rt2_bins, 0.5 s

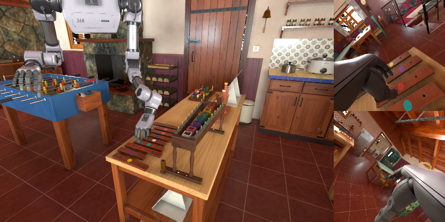R 330 -279 370, 50 -3 -87, 86 9 49, 96, tips 15 -12 123, 26 105 124, 5 106 125, -16 106 122, -40 102 103. L 392 149 78, 1 1 -100, -66 76 0, 39, tips 15 -20 124, 23 -73 125, 5 -74 125, -11 -40 66, -27 -38 59. Base. Camera 1204 -38 574, -86 35 -38, 38 93 -1

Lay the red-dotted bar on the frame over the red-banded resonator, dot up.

0 128 128 128 128 128 128 0 128 128 128 128 128 128 128 128 128 128 128 128 128 128 128 127 126 112 126 129 126 153 128 128 128 128 128 128 128 128 128 128 128 128 128 128 128 128 128 128
